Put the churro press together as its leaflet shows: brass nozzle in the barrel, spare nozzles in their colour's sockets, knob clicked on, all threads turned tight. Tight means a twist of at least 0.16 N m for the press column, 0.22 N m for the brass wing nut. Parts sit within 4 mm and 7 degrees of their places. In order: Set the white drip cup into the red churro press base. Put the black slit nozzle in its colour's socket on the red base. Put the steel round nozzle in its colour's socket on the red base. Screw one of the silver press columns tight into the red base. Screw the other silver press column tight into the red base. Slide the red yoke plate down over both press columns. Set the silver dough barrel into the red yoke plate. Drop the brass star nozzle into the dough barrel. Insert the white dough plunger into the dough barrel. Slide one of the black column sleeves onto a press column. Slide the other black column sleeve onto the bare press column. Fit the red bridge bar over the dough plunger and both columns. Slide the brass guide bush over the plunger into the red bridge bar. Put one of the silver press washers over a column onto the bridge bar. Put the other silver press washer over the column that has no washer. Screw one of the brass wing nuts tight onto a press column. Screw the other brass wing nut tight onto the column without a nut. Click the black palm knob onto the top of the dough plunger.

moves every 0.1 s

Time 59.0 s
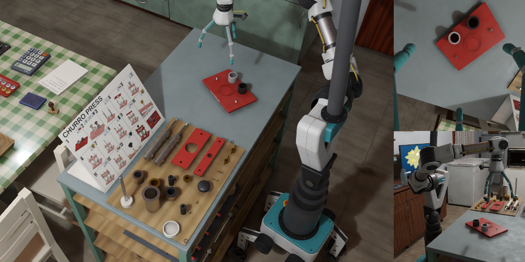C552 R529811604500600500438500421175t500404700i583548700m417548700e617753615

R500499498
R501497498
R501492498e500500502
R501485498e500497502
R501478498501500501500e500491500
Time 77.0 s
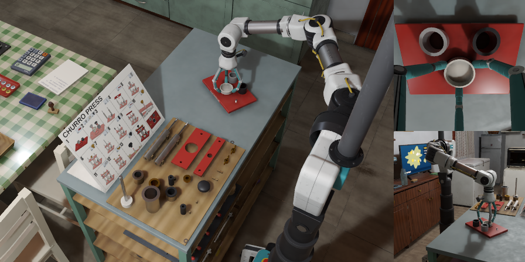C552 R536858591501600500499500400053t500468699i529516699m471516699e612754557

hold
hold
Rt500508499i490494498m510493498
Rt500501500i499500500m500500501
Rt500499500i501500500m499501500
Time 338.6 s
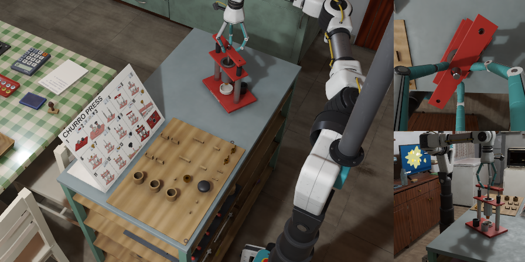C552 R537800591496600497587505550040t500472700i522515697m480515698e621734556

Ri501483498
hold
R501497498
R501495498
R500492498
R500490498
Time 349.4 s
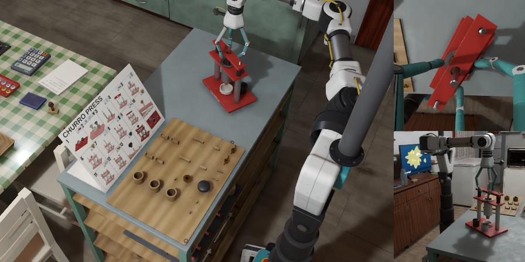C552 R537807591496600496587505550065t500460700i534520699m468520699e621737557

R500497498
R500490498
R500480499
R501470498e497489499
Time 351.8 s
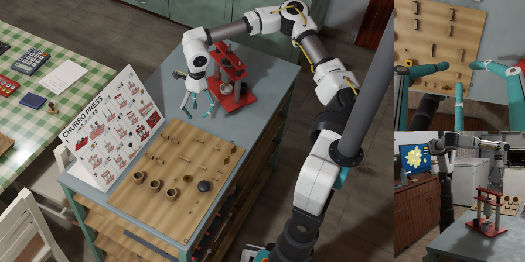C552 R501821518499600499577501564043t500472699i524514699m476514699e585734552

R487530433500497500500
R488530433500496500500
R488531432500496500500
R488531433501496500500
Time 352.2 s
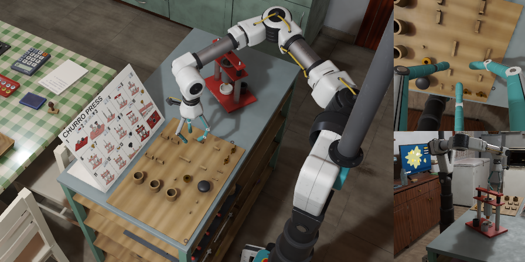C552 R497831496500600499574501567043t500472699i524514699m476514699e570736546

R489531433501497500500
R490531436501497500500
R491532441500497500500e461516472
R493533457
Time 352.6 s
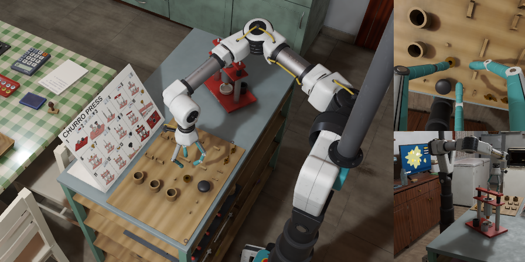C552 R493842476500600500572500570043t500472699i524514699m475514699e555741536

R496532472
R499522487
hold
hold
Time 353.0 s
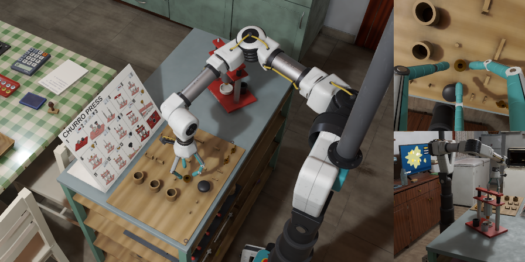C552 R492849472500600500571500570043t500472699i524514699m475514699e550746532

hold
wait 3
R500500499
hold
hold
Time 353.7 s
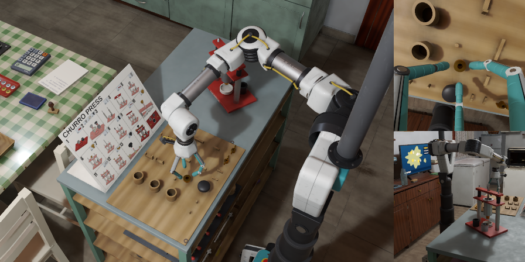C552 R492849472500600500571500570043t500472699i524514699m475514699e550746532

R501506499
R501512500
R502520500
R501523499
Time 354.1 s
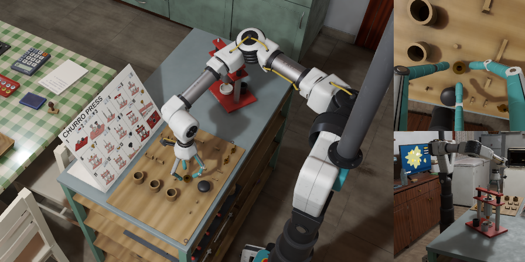C552 R492853472500600500572500570043t500472699i524514699m475514699e550748532

R501522498
R501518498
R501511498
hold
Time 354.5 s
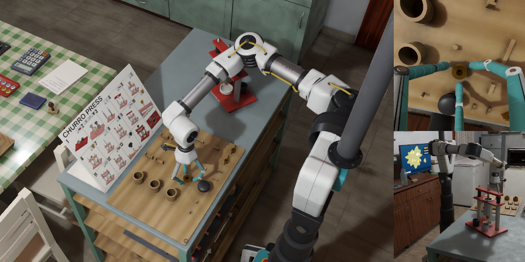C552 R493859472500600500571500570043t500472699i524514699m475514699e549752531

hold
Rt500502500i498499500m502499500
R500499499t500504500i496498500m504498500
Rt500504500i496498500
Rt500504500i496498500m504498500
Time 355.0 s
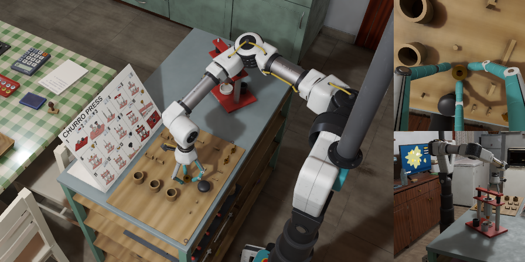C552 R493859472500600500571500570036t500476699i521512699m479512699e549752531

Rt500504500i497497500m504498500
Rt500504500i497497500m504498500
Rt500504500i496498500m504498500
Rt500504500i496498500m504498500
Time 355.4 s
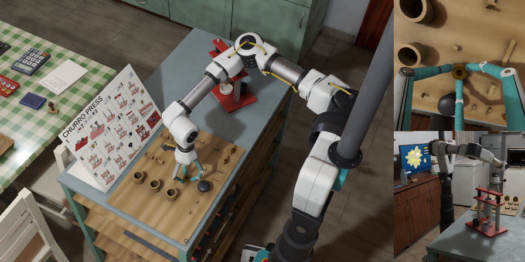C552 R492859472500600500571500570026t500481700i517510700m483510700e549752531

Rt500501500i499500500m501499500
Rt500506498i491495497m509495497
Rt500512495i483490493m517490493
Rt500516494i479488491m521488491
Ri480488492
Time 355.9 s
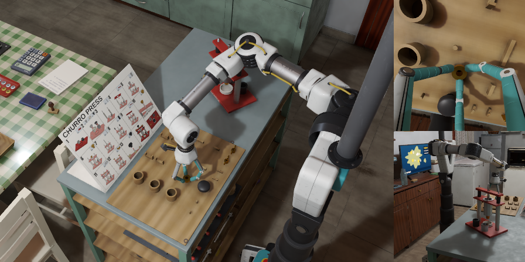C552 R492859472500600500571500570023t500482698i515509699m485510699e549752531

hold
hold
R501490499t500509497i487491495m512491495
R501481499
R502470503
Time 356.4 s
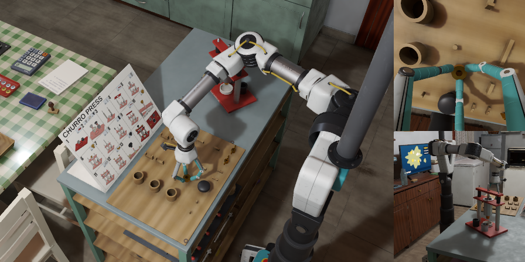C552 R493857472500600500571500570023t500481698i515509699m484509699e549751532

R505465509i488492495
R511462523t500511497i487491495m514491495
R516462537t500513496i485490494m516490494
R521463548t500515496i482489493m518489493e543479530
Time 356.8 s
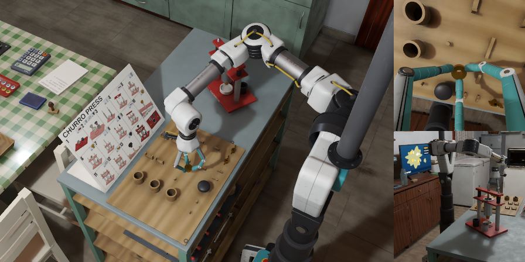C552 R495846478500600500571500570023t500481698i515509699m485509699e556744537

R522464554i481488492m519488492e549480531
R523466556t500515495e551483529
R524466556e552486526
R524467557e554489524
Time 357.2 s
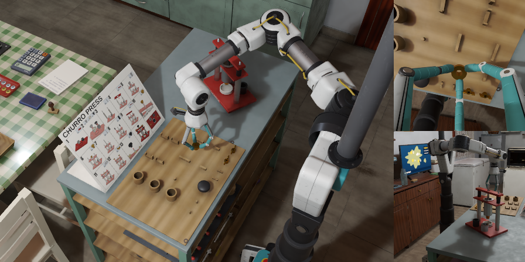C552 R502835497499600500571501570023t500482698i515509699m485509699e572738547

R524466557e554491521
R524466556500500499500e553492518
R524466556e550491514
R524466556
